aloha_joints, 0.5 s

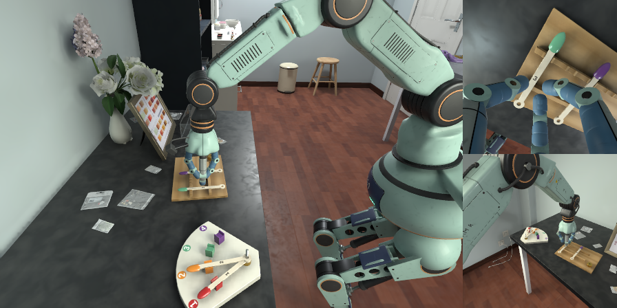R joints -17 38 79 -4 50 90, 551 180 802, 5 2 -100, 34 -94 0, 16, tips 0 -23 147, 10 6 146, -10 6 146. Torso joints 171. Base. Camera 348 760 1256, 17 -83 -53, -98 -21 1
[-0.304, 0.668, 1.377, -0.073, 0.865, 1.571, 0.11, 0.000, -0.023, 0.147, 0.010, 0.006, 0.146, -0.010, 0.006, 0.146, 0.171, 0.000, 0.000, 0.000]

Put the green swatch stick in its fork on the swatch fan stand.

[-0.304, 0.703, 1.321, -0.075, 0.930, 1.570, 0.11, 0.000, -0.023, 0.147, 0.010, 0.007, 0.146, -0.010, 0.006, 0.146, 0.171, 0.000, 0.000, 0.000]
